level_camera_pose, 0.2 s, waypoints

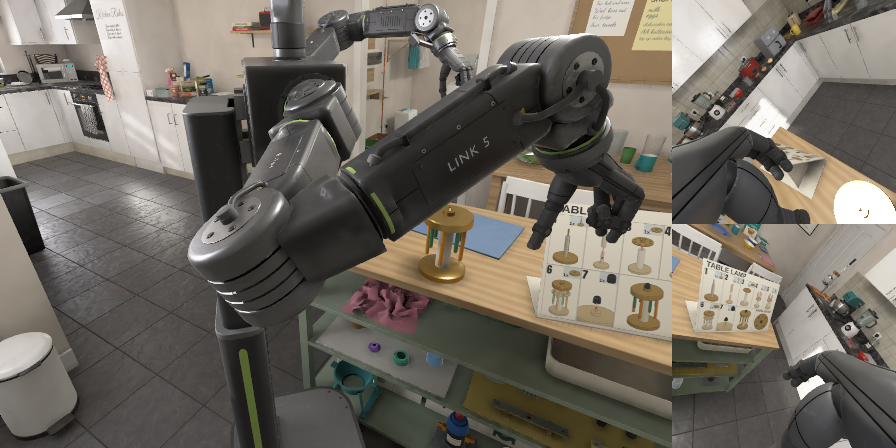R 273 212 378, 0 100 0, 97 0 23, 81, tips 13 -11 103, 20 89 104, 5 90 105, -9 33 56, -18 32 50. L 298 145 998, -1 100 -2, -66 1 75, 37, tips 12 -14 105, 19 -64 105, 5 -64 105, -8 -34 55, -18 -33 50. Base. Camera 1476, 0 45 89, 100 1 0
R568553345500600500597500523081t500500500i500500500m500500500r500500500l500500500 L575536499499600498434501575037t500500500i500500500m500500500r500500500l500500500 B500500500

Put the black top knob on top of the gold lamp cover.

L574536500499600498434501575037i500499500l500500499 B490511551
